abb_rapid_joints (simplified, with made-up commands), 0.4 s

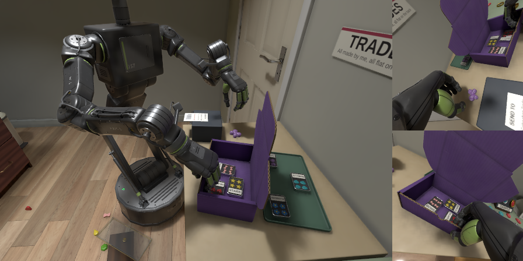R joints 63 30 -44 60 68 -68 -11, 654 -220 68, -7 12 -99, 88 47 0, 14, tips 15 31 125, 21 61 125, 4 60 126, -12 62 122, -28 64 109. L joints 53 19 -38 104 26 -103 36, 544 105 129, 0 4 -100, -100 9 0, 26, tips 15 -27 124, 21 -67 125, 4 -68 126, -12 -68 122, -28 -70 110. Torso joints 434. Base. Camera 879 -519 481, -53 63 -56, 76 65 0
T_ROB_R: MoveAbsJ [63.3,30.3,-43.9,59.7,68.5,-68.2,-11.1], v10, fine, tool0;
T_ROB_R: g_MoveTo 14.1;
T_ROB_R: Set_thumb [15.1,31.5,124.5];
T_ROB_R: Set_index [20.9,61.0,125.5];
T_ROB_R: Set_middle [4.1,60.2,125.7];
T_ROB_R: Set_ring [-12.4,62.0,121.8];
T_ROB_R: Set_little [-27.9,63.7,109.1];
T_ROB_L: MoveAbsJ [52.8,18.5,-38.1,103.9,25.9,-103.0,36.5], v10, fine, tool0;
T_ROB_L: g_MoveTo 25.8;
T_ROB_L: Set_thumb [15.0,-26.6,124.5];
T_ROB_L: Set_index [21.0,-67.2,125.4];
T_ROB_L: Set_middle [4.3,-67.7,125.5];
T_ROB_L: Set_ring [-12.2,-68.0,121.7];
T_ROB_L: Set_little [-27.9,-70.0,109.6];
Set_torso [433.7];
Set_base [0.0,0.0,0.0];

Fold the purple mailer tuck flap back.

T_ROB_R: MoveAbsJ [63.0,30.2,-43.9,59.5,68.4,-67.8,-11.3], v10, fine, tool0;
T_ROB_R: g_MoveTo 0.0;
T_ROB_R: Set_thumb [15.2,39.6,124.6];
T_ROB_R: Set_index [20.9,51.9,125.5];
T_ROB_R: Set_middle [4.1,50.6,125.7];
T_ROB_R: Set_ring [-12.4,52.8,121.8];
T_ROB_R: Set_little [-28.0,55.4,109.1];
T_ROB_L: g_MoveTo 26.1;
T_ROB_L: Set_thumb [15.0,-26.3,124.5];
T_ROB_L: Set_index [21.0,-67.1,125.4];
T_ROB_L: Set_middle [4.3,-66.9,125.0];
T_ROB_L: Set_ring [-12.2,-68.2,121.8];
T_ROB_L: Set_little [-27.8,-70.3,109.6];
Set_base [0.0,0.2,0.0];
